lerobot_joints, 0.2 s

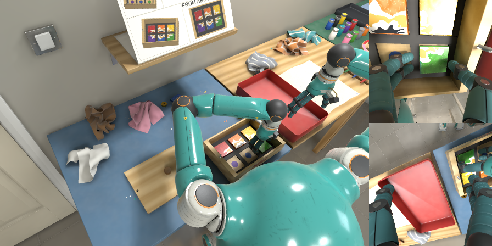R joints 152 99 -82 127 127 -104 -25, 351 -264 196, 0 0 -100, 0 100 0, 126, tips 0 -75 146, 12 74 147, -12 74 147. L joints 124 24 -67 114 -92 93 46, 333 -117 41, 8 -13 -99, 33 -93 15, 61, tips 0 40 145, 12 -37 147, -12 -38 147. Torso joints 311. Base. Camera -121 359 862, 60 -19 -78, -26 -97 3
{"right_j1.pos": 152.5, "right_j2.pos": 98.8, "right_j3.pos": -81.6, "right_j4.pos": 127.4, "right_j5.pos": 127.0, "right_j6.pos": -104.1, "right_j7.pos": -24.9, "right_grip.pos": 100, "right_thumb_x.pos": 0.0, "right_thumb_y.pos": -74.9, "right_thumb_z.pos": 145.6, "right_index_x.pos": 11.5, "right_index_y.pos": 73.6, "right_index_z.pos": 146.7, "right_middle_x.pos": -11.5, "right_middle_y.pos": 73.6, "right_middle_z.pos": 146.7, "left_j1.pos": 124.0, "left_j2.pos": 24.4, "left_j3.pos": -66.6, "left_j4.pos": 114.1, "left_j5.pos": -91.8, "left_j6.pos": 92.6, "left_j7.pos": 46.1, "left_grip.pos": 48, "left_thumb_x.pos": 0.0, "left_thumb_y.pos": 40.2, "left_thumb_z.pos": 145.1, "left_index_x.pos": 11.5, "left_index_y.pos": -37.3, "left_index_z.pos": 147.0, "left_middle_x.pos": -11.5, "left_middle_y.pos": -38.4, "left_middle_z.pos": 146.7, "t1.pos": 311.0, "forward.pos": 0.0, "left.pos": 0.0, "turn_left.pos": 0.0}

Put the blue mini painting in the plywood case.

{"right_j1.pos": 152.5, "right_j2.pos": 98.9, "right_j3.pos": -81.7, "right_j4.pos": 127.4, "right_j5.pos": 126.9, "right_j6.pos": -104.1, "right_j7.pos": -24.9, "right_grip.pos": 100, "right_thumb_x.pos": 0.0, "right_thumb_y.pos": -74.9, "right_thumb_z.pos": 145.6, "right_index_x.pos": 11.5, "right_index_y.pos": 73.6, "right_index_z.pos": 146.8, "right_middle_x.pos": -11.5, "right_middle_y.pos": 73.6, "right_middle_z.pos": 146.8, "left_j1.pos": 123.4, "left_j2.pos": 25.5, "left_j3.pos": -66.1, "left_j4.pos": 115.1, "left_j5.pos": -89.9, "left_j6.pos": 93.1, "left_j7.pos": 46.1, "left_grip.pos": 47, "left_thumb_x.pos": 0.0, "left_thumb_y.pos": 38.6, "left_thumb_z.pos": 146.0, "left_index_x.pos": 11.5, "left_index_y.pos": -37.7, "left_index_z.pos": 147.0, "left_middle_x.pos": -11.5, "left_middle_y.pos": -37.1, "left_middle_z.pos": 146.5, "t1.pos": 310.9, "forward.pos": -0.1, "left.pos": 0.0, "turn_left.pos": 0.0}
